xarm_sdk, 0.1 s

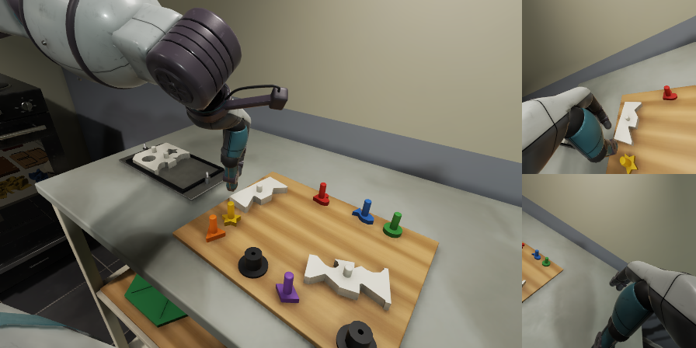R 383 -623 231, 0 0 -100, 94 -34 0, 119, tips 21 -14 152, 30 130 154, 6 130 155. L 598 -105 89, 1 1 -100, -98 -21 -1, 12, tips 21 -35 153, 23 -81 155, 9 -54 93. Camera 175 -281 362, 83 24 -51, 29 -96 3
right.set_servo_cartesian([383.2, -622.8, 231.2, 179.8, -0.3, 69.9])
right.set_gripper_position(850)
right.move_thumb(21.3, -13.6, 151.9)
right.move_index(29.9, 129.6, 153.6)
right.move_middle(5.8, 130.3, 154.5)
left.set_servo_cartesian([597.8, -105.0, 88.5, -179.4, 0.6, -77.8])
left.set_gripper_position(86)
left.move_thumb(21.4, -35.2, 153.0)
left.move_index(23.3, -81.3, 154.7)
left.move_middle(8.7, -54.1, 92.6)

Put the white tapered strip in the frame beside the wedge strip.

right.set_servo_cartesian([383.2, -622.9, 231.2, 179.8, -0.4, 69.9])
right.move_thumb(21.2, -13.5, 151.9)
right.move_index(30.0, 129.5, 153.6)
right.move_middle(5.7, 130.2, 154.5)
left.set_servo_cartesian([573.1, -152.8, 87.9, -179.4, 0.7, -84.8])
left.set_gripper_position(87)
left.move_thumb(21.8, -34.5, 153.6)
left.move_index(23.1, -81.6, 154.7)
left.move_middle(8.7, -54.2, 92.4)
